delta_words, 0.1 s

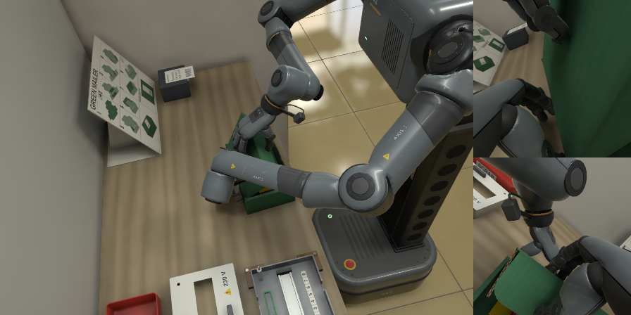R -39 799 700, 2 100 0, -97 2 -25, 47, tips 17 15 123, 26 78 125, 6 79 124, -15 79 121. L -114 929 663, 24 97 9, 38 -1 -92, 58, tips 16 -10 123, 27 -84 125, 6 -84 124, -16 -84 121. Base. Camera 1776, -9 76 64, 99 12 0

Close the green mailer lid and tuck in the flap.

R right 10 down 18 away 4 tipnear 2 tipleft 9 close 13t500504500i500499500r500500500 L down 1 tipaway 0 open 1t501500500i500500500m500500500r500500500 B500500500
